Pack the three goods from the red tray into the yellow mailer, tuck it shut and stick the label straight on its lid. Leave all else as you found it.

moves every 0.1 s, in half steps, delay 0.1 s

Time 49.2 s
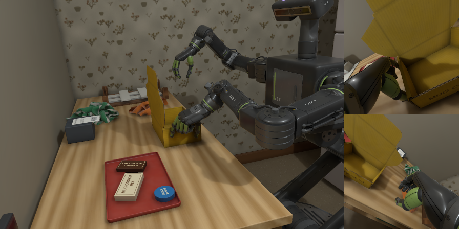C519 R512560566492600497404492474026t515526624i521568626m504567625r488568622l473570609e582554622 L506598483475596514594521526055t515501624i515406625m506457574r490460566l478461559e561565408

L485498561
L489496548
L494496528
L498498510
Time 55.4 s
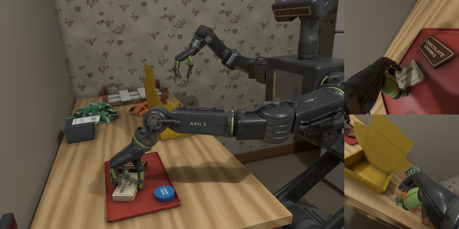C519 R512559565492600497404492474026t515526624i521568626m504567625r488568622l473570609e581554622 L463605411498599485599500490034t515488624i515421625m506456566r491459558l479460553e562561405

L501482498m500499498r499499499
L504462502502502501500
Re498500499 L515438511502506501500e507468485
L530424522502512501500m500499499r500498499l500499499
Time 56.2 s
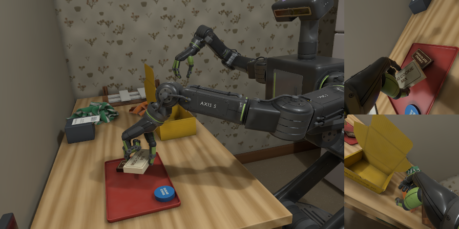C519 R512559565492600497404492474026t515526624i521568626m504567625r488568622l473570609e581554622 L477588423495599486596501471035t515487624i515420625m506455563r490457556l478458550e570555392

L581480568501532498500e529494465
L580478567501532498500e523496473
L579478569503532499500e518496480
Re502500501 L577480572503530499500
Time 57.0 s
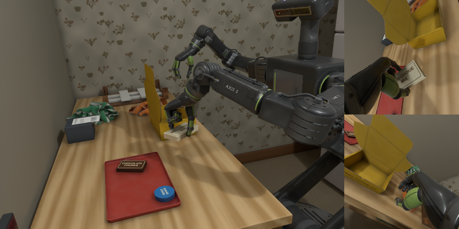C519 R512559565492600497404492474026t515526624i521568626m504567625r488568622l473570609e581554622 L506581456490599489574500433035t515487624i515420625m506455563r490457556l478458550e574553387

L532492600501522498500e465490543
L528492594503520499500e466488546
L518494557502512501500e481490529
L507496519
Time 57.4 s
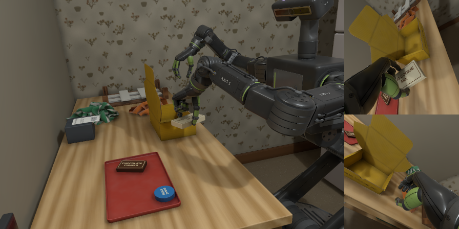C519 R512560565492600497404492474026t515526624i521568626m504567625r488568622l473570609e581554622 L511581474489599491565500424035t515487624i515420625m506455563r490457556l478458550e569552394

hold
L502498496
hold
hold
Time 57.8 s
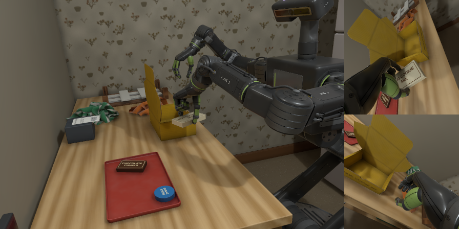C519 R512559565492600497404491474026t515526624i521568626m504567625r488568622l473570609e581554622 L511580475489599491564500423035t515487624i515420625m506455563r490457556l478458550e568551396

B501499496
B502497484
B505494466
B507491450
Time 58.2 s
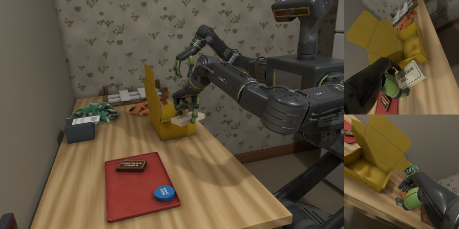C519 R514559572492600498403492479026t515526624i521568626m504567625r488568622l473570609e586554625 L509580481488599492561501420035t515487624i515420625m506455563r490457556l478458550e562551400

B509489440
B509488435
B509488435
B508489440
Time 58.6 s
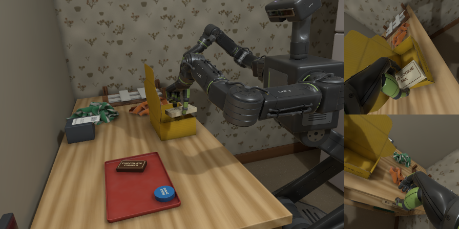C519 R525560596492600499400492498026t515526624i521568626m504567625r488568622l473570609e606554635 L503581508487599494545500410035t515487624i515420625m506455563r490457556l478458550e540551418

B507491451
B505494466
B502497484
hold
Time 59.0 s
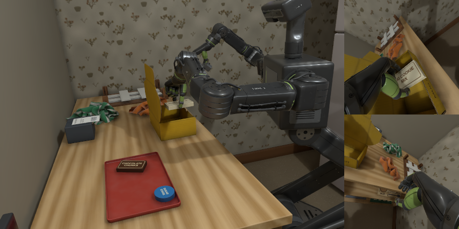C519 R534560609492600500401492508026t515526624i521568626m504567625r488568622l473570609e618554639 L502580524487599495535500406035t515487624i515420625m506455563r490457556l478458550e530551430

R502496496
hold
hold
hold
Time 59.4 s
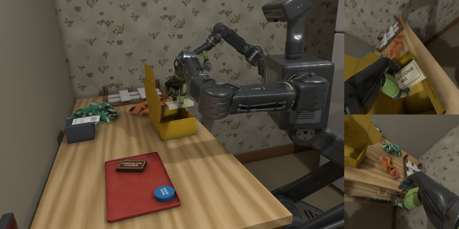C519 R534559608491600500401491508026t515526624i521568626m504567625r488568622l473570609e618554639 L503580523487599495535500406035t515487624i515420625m506455563r490457556l478458550e530551430

hold
hold
L480504496
L458512495
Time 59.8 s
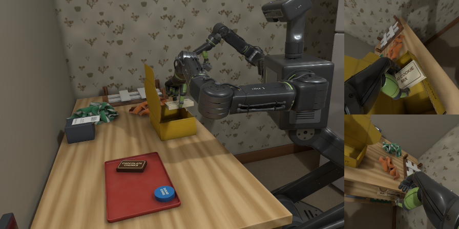C519 R534559608491600500401491508026t515526624i521568626m504567625r488568622l473570609e618554639 L501581523487599495535500406035t515487624i515420625m506455563r490457556l478458550e530552430

L452522494500502500500
L458532495500502500500
L476550496
L492564497
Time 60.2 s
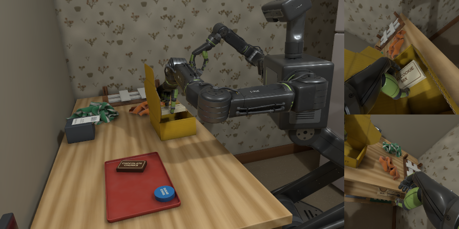C519 R534560608492600500401492508026t515526624i521568626m504567625r488568622l473570609e618554639 L492589522487599495534500406035t515487624i515420625m506455563r490457556l478458550e529557431

L502572498
L502570498
L502554498e502522496
L502534498
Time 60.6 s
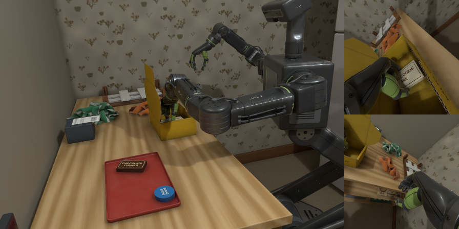C519 R534560608492600500401492508026t515526624i521568626m504567625r488568622l473570609e618554639 L492603522487599495534500406035t515487624i515420625m506455563r490457556l478458550e530564430

L500514498
hold
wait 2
Lt500488499i501512499
L502500498t499500500i500501500
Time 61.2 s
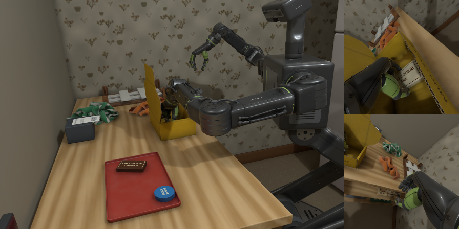C519 R534559608491600500401491508026t515526624i521568626m504567625r488568622l473570609e618554639 L492605523487599495534500406036t515488624i515419625m506455563r490457556l478458550e530565430

Lt500502500i500498500
Lt500504500i500496500
Lt501510500i500490500m500501503r500501502l500501501
Lt501512500i500490500m500501506r500503504l501502505
L500500498t501511500i500494500r500501505l500501504
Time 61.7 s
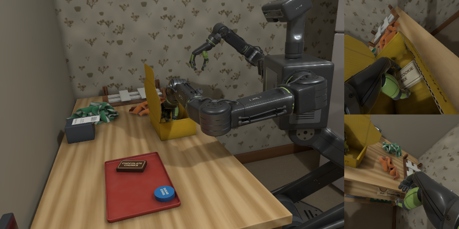C519 R534559608492600500401492508026t515526624i521568626m504567625r488568622l473570609e618554639 L493605523487599495534500406045t515493624i515412626m506455564r490458557l478459551e530565430

Lt500507499m500500506r500501503l501502504
L500486498t500504499m500500505r500500502l500501504
L502458498m500501505r500500502l501501504
L502428498t500498500r500500502
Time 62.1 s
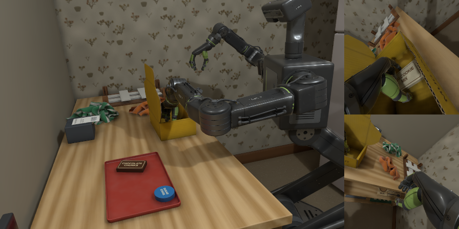C519 R534560608492600500401492508026t515526624i521568626m504567625r488568622l473570609e618554639 L492602522487599495534500406055t515503624i515408626m506456572r490459562l478461558e530563430

L502406500t500496501r500500502
L511404489t500496501r500500502l500500501
L529416470r500500502
L543444445500502500500e516472449
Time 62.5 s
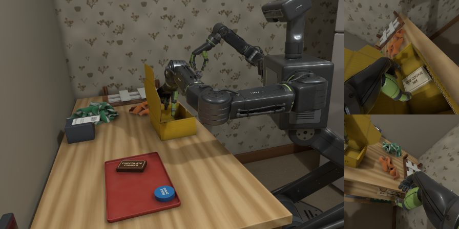C519 R534560609492600500401492508026t515526624i521568626m504567625r488568622l473570609e618554639 L495583520487599495534500406051t515499625i515408626m506457574r490459564l479461559e530555428

L551472422500504500500t500499500r500501501e526490426
L550492406500506500500r500501501e538500411
L544500401500510502500
L539502399500512502500
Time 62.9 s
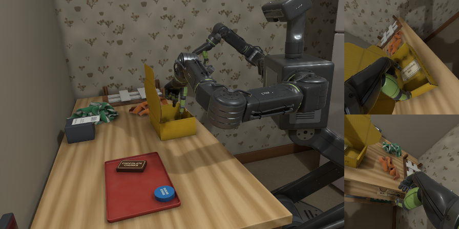C519 R534560608492600500401492508026t515526624i521568626m504567625r488568622l473570609e618554639 L505580502485599496530501404050t515498625i515408626m506457574r490460566l478461559e538554410

L537502399498512500500
L535502397498512502500
L533504396500512502500
L519506395500514502500
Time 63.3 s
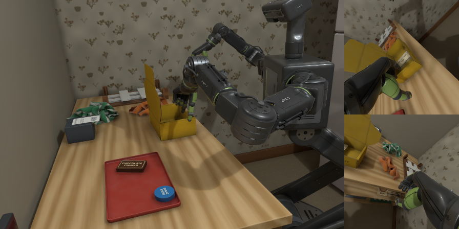C519 R534559608491600500401491508026t515526624i521568626m504567625r488568622l473570609e618554639 L512580480483598497521501402050t515498625i515408626m506457574r490460566l479461559e552557392

L492510397498516502500
L461514408498518502500
L432518426498518502500e511504491
L414518443500516502500e485504511
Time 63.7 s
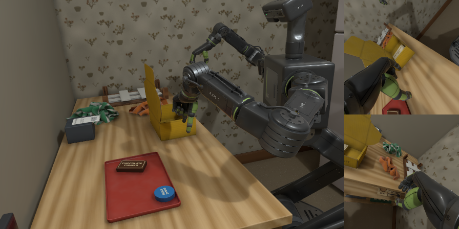C519 R534559608491600500401491508026t515526624i521568626m504567625r488568622l473570609e618555639 L505583461481598499508501400050t515498625i515408626m506457574r490460566l479461559e561560385

L405518456500514504500
L403520460498514504500
L403518460498516504500
L403518462498516504500
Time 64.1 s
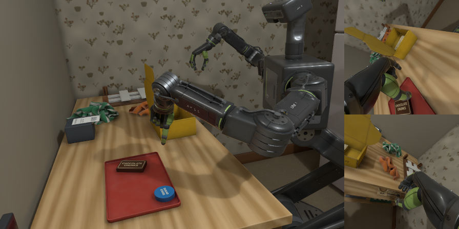C519 R534559608491600500401491508026t515526624i521568626m504567625r488568622l473570609e618555639 L485587452479598502497501400050t515498625i515408626m506457574r490460566l479461559e552562392

L403518462498516504500
L413516465498514506500
L428514470498510504500
L438510475498508504500
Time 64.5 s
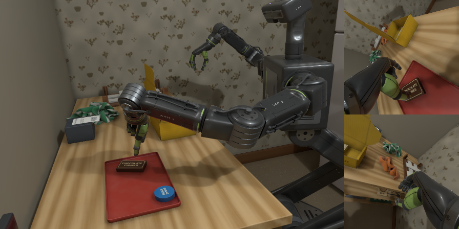C519 R534559608492600500401492508026t515526624i521568626m504567625r488568622l473570609e618555639 L466591445478597504486501401050t515498625i515408626m506457574r490460566l479461559e540561406

L450508480498508504500
L473504488
L492500495
hold
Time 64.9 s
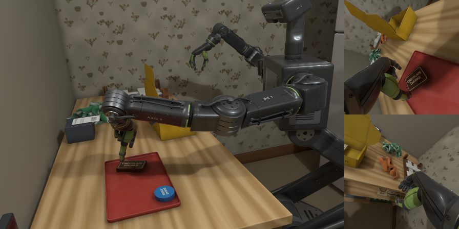C519 R534560608492600500401492508026t515526624i521568626m504567625r488568622l473570609e618555639 L459592443477597504483500402050t515498625i515408626m506457574r490460566l479461559e535558415

hold
L506520499
L510542499e516524475
L510546499
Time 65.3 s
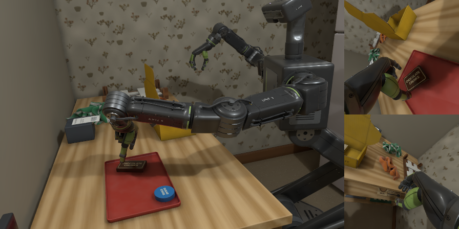C519 R534559608492600500401492508026t515526624i521568626m504567625r488568622l473570609e618555639 L460597442476597504483499401050t515498625i515408626m506457574r490460566l479461559e536561413

L506538499
L502532500
L500520498
L502510498
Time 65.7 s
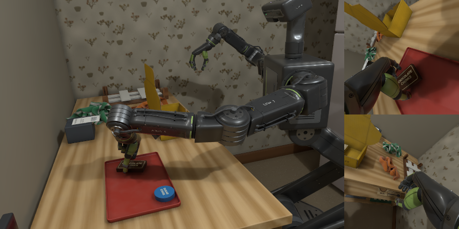C519 R534559608492600500401492508026t515526624i521568626m504567625r488568622l473570609e618554638 L460604442476597504483500401050t515498625i515408626m506457574r490460566l479461559e537564412

hold
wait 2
Lt500489500i500511500
hold
Lt500490500i500510500
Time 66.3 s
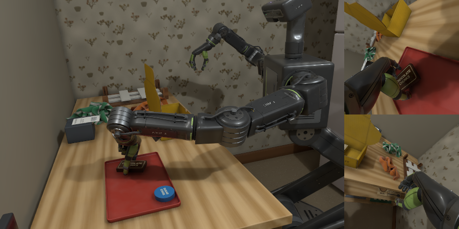C519 R534559608492600500401492508026t515526624i521568626m504567625r488568622l473570609e618554638 L460605442476597504483500401047t515496625i515411626m506457574r490460566l479461559e537564411

Lt500491500
Lt500498500i500505500
hold
Lt501492499i502513498m500500498r500500498l500499498
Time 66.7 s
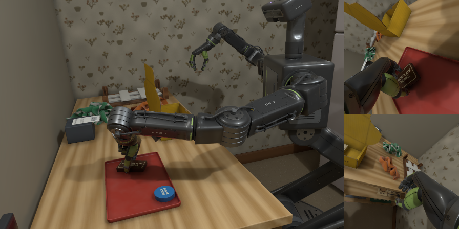C519 R534559608492600500401492508026t515526624i521568626m504567625r488568622l473570609e618554638 L460604442476597504483500401033t515486625i515420626m506457574r490460566l479461559e537564411

Lt501481497i502520496m500500497r500500497l501500497
Lt501477496i502521496m500500497l501499497
Lt501475495i502523495m500500497r500500497l501499497
Lm500500497r500500497
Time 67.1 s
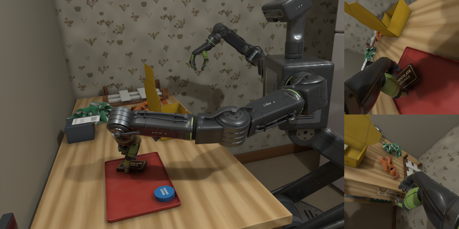C519 R534559608492600500401492508026t515526624i521568626m504567625r488568622l473570609e618554638 L460604442476597504483500401031t515486625i515423625m506457571r490460563l479460556e537564411

Lm500500497l500500498
Lm500500497r500500497l500500498
L502488500
L502472500m500500497r500499497l500499498
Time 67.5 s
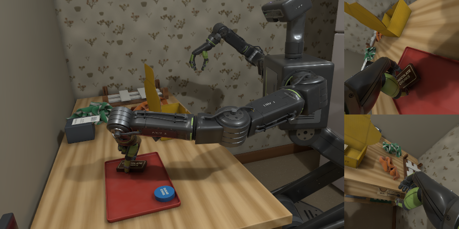C519 R534559608492600500401492508026t515526624i521568626m504567625r488568622l473570609e618554639 L460605442476597504483500401031t515486624i515423625m506457567r490460560l479460554e537564411

L510450503502498502500
L527430510502496500500
L549432516500492500500m500499498r499499499l500499499
L568456526500490500500e550496432
